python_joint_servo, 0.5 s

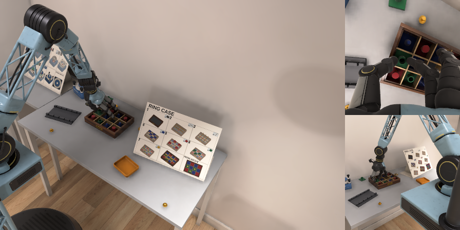R joints 4 37 13 118 -36 13 110, 696 78 862, 26 3 -96, 34 -94 6, 22, tips 0 -24 176, 30 95 176, 0 21 179, -30 98 176. Torso joints 508. Camera -209 -905 1987, 67 35 -65, 54 -83 11
arm.servo_j([0.061, 0.644, 0.223, 2.062, -0.633, 0.221, 1.920])
arm.gripper.move(0.022)
arm.move_thumb(0.000, -0.024, 0.176)
arm.move_index(0.030, 0.095, 0.176)
arm.move_middle(0.000, 0.021, 0.179)
arm.move_ring(-0.030, 0.098, 0.176)
torso.move(0.508)

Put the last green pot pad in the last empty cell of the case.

arm.servo_j([0.119, 0.587, 0.293, 2.061, -0.588, 0.289, 1.868])
arm.gripper.move(0.026)
arm.move_thumb(0.000, -0.026, 0.176)
arm.move_index(0.030, 0.116, 0.164)
arm.move_middle(0.000, 0.024, 0.179)
arm.move_ring(-0.030, 0.120, 0.161)
